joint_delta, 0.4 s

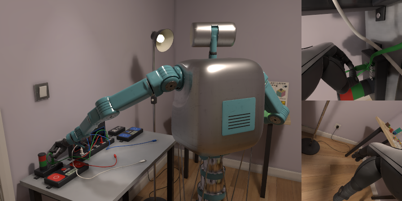R joints -14 38 -7 104 21 -43 20, 366 -361 -13, 0 0 -100, 100 0 0, 96, tips 15 -12 123, 21 106 124, 4 106 125. L joints 36 62 -65 49 5 -41 51, 383 764 63, -29 72 -63, -92 -39 -1, 0, tips 17 -38 106, 19 -53 109, 6 -45 62. Torso joints 378. Base. Camera -921 712 657, 90 -37 -23, -38 -92 -1

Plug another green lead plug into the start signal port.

R501499500505497493502500t500500500 L467513496512436569547500t505475481i507526478m500500500 T499 B500500500
